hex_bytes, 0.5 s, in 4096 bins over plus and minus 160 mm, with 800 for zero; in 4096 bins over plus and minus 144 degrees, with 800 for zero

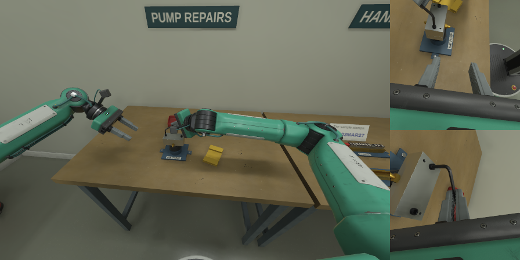R -96 357 491, -63 50 59, -37 -87 34, 4. L -260 339 411, 76 65 -7, -10 1 -99, 50. Camera 1322, 0 62 79, 100 0 0

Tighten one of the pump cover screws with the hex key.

81E7C079680276C853FFA7FF8017FF8008008008B0
